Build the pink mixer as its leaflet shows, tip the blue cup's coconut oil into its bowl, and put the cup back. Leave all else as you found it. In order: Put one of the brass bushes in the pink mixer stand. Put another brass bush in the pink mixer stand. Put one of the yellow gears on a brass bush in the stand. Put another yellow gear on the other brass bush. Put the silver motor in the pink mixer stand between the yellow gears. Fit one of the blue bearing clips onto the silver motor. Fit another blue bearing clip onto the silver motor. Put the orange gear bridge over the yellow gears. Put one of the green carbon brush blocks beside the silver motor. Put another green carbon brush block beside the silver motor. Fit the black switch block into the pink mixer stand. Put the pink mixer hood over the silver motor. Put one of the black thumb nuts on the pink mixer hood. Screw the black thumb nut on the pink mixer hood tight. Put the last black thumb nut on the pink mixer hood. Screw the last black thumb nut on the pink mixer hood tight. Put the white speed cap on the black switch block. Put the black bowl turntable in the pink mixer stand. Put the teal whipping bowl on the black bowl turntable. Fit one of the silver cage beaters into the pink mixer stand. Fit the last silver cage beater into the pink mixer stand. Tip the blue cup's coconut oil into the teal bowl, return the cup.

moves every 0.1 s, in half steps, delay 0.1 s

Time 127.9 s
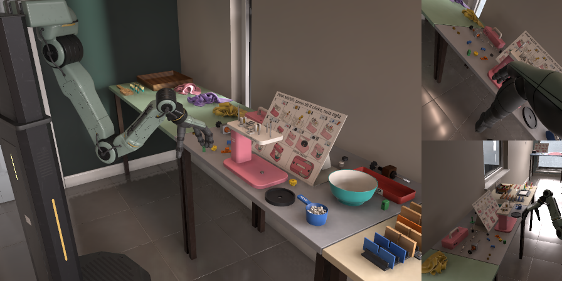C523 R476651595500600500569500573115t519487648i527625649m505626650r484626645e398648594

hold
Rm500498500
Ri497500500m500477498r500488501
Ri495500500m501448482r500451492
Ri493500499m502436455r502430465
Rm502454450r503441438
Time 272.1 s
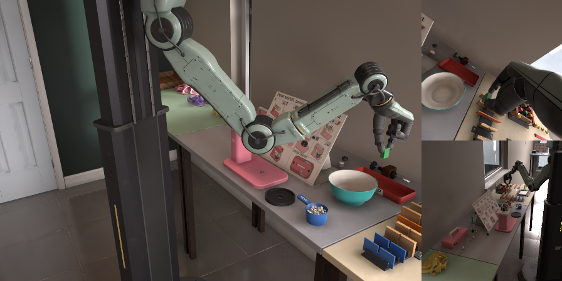C523 R630620516501600500591499542007t519537648i521573650m509554576r487552567e533607517

B487500501
B476500501
B466500501
B458500501
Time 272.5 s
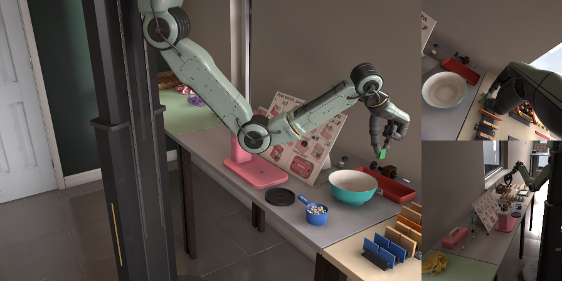C523 R624621521500600500591500542007t519537648i521573650m509554576r487552567e525607524

Rt503515496 B451500500
B447500500
B444500500
B442500500
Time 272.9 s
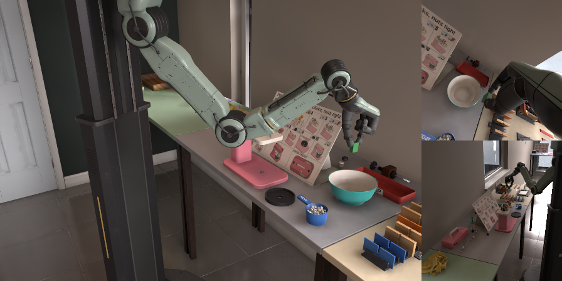C523 R606620534501600500591500542007t520537648i521573650m509554576r487552567e506607538

B443500500
B446500500
B451500500
B457500500
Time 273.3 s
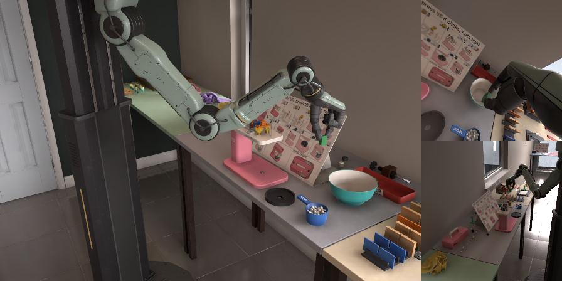C523 R586620549501600500591499542007t520537648i521573650m509554576r487552567e487607552

B465500500
B474500500
B484500500
B494500501
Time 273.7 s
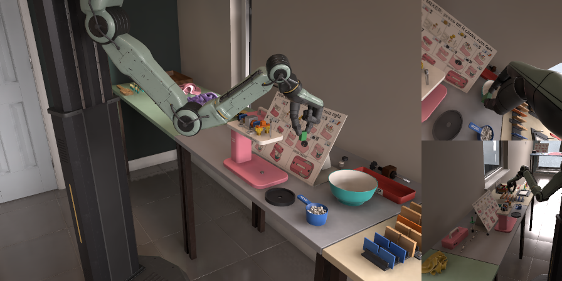C523 R574620558501600500591499542007t520537648i521573650m509554576r487552567e477607559

B500500504
B501500509
B500500516
B500500523
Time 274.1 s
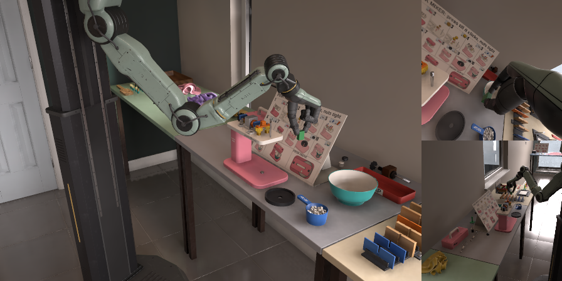C523 R575620561501600500590500544007t520537648i521573650m509554576r487552567e478607561

R498498506 B500500528
B500500533
B500500539
B500500544
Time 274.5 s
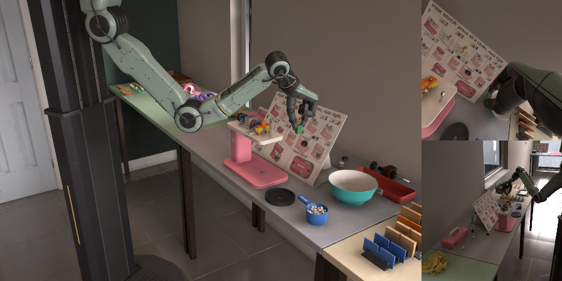C523 R576620578501600500585499552007t520537648i521573650m509554576r487552567e480607570

R499498502 B500500548
B500500552
B500500556
B500500559
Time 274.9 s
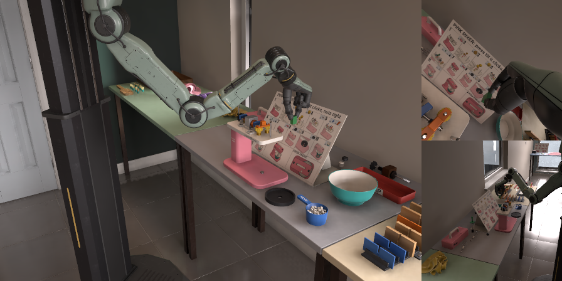C523 R575620606501600500576500565007t520537648i521573650m509554576r487552567e482607583

R500500500 B500500562
R499500502 B500500565
B500500566
B500500567
